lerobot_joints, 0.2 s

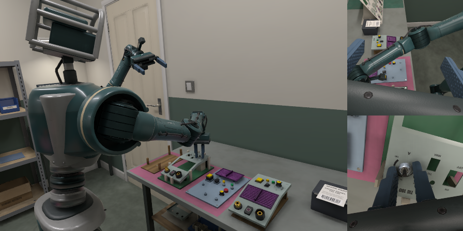R joints 67 -3 -59 39 51 -90 7, 592 -40 79, 0 -1 -100, -47 88 0, 22. L joints 80 32 -30 94 -62 87 -35, 423 65 541, -7 -90 -43, -97 17 -19, 110. Torso joints 448. Base. Camera -222 -725 547, 67 71 -22, 71 -70 -7
{"right_j1.pos": 66.6, "right_j2.pos": -2.6, "right_j3.pos": -59.3, "right_j4.pos": 38.7, "right_j5.pos": 51.1, "right_j6.pos": -89.9, "right_j7.pos": 6.7, "right_grip.pos": 20, "left_j1.pos": 80.4, "left_j2.pos": 31.6, "left_j3.pos": -30.4, "left_j4.pos": 94.1, "left_j5.pos": -61.8, "left_j6.pos": 87.3, "left_j7.pos": -34.7, "left_grip.pos": 100, "t1.pos": 448.0, "forward.pos": 0.0, "left.pos": 0.0, "turn_left.pos": 0.0}

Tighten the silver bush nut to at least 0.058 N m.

{"right_j1.pos": 67.0, "right_j2.pos": -1.8, "right_j3.pos": -61.2, "right_j4.pos": 39.4, "right_j5.pos": 53.3, "right_j6.pos": -89.2, "right_j7.pos": -20.8, "right_grip.pos": 20, "left_j1.pos": 80.4, "left_j2.pos": 31.6, "left_j3.pos": -30.5, "left_j4.pos": 94.1, "left_j5.pos": -61.8, "left_j6.pos": 87.3, "left_j7.pos": -34.7, "left_grip.pos": 100, "t1.pos": 448.0, "forward.pos": -0.1, "left.pos": 0.0, "turn_left.pos": 0.0}
